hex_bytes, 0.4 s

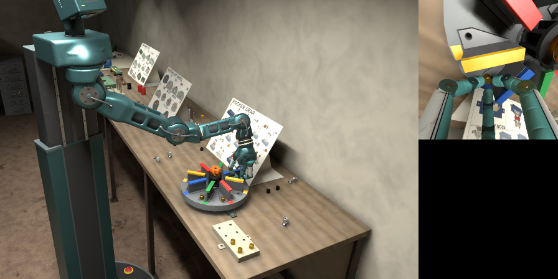R 157 795 1341, -10 98 19, -54 -22 81, 16, tips 0 -16 151, 14 8 151, -15 8 152. Base. Camera 878, 1 42 91, 100 -3 0

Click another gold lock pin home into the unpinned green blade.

81E8AA3BD80C802811D838007DB81281C80C8087EE803801800800800
